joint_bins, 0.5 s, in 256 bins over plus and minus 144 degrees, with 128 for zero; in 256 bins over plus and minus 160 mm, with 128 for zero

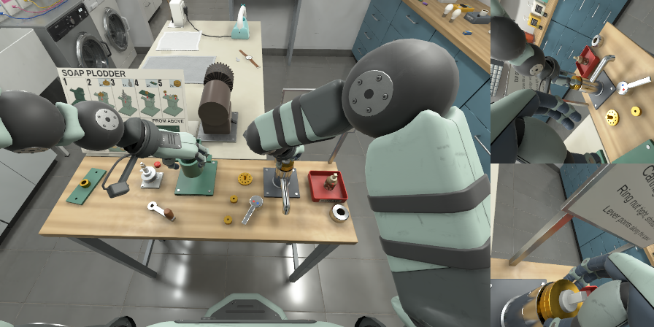R joints 130 -11 31 100 53 -11 54, 526 -122 123, 1 2 -100, 67 -74 -1, 42, tips 12 12 104, 20 65 105, 5 66 105, -9 35 47. L joints 169 26 12 132 -4 -15 -79, 415 129 260, 28 7 -96, -24 97 0, 40, tips 13 -13 105, 20 -65 105, 5 -66 105, -8 -33 55. Torso joints 820. Base. Head 0 53. Camera 128 1 645, 60 0 -80, 0 -100 0

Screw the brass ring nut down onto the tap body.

133 136 124 140 112 146 104 145 125 115 130 129 135 129 128 136 130 128 127 129 128 128 128 128 128 128 128 128 128 128 128 128 128 128 128 128 128 128 128 128 128 128 128 128 128 128
